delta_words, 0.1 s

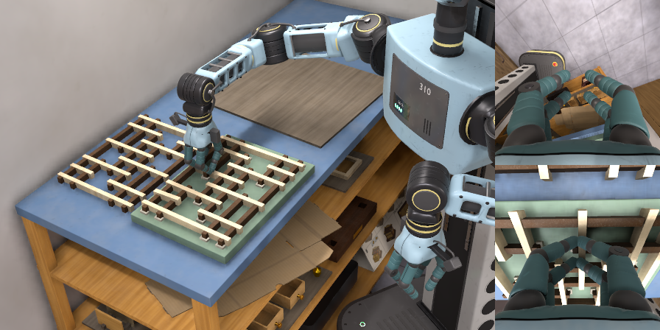R -164 1055 1408, 0 100 0, 57 0 82, 0, tips 18 -4 128, 19 5 127, -19 3 127, -19 -6 128. L 251 967 914, -1 100 0, -88 -1 -47, 20, tips 19 18 131, 19 -18 131, -19 -18 131, -19 18 131. Base. Camera 1911, -3 60 80, 100 6 0

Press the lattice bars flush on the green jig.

R right 1 up 11 tipaway 0t501500500i500499499m500499499r500503498 L right 1 up 1 tipaway 0t500499500i500500500m500501500r500500500 B500500500
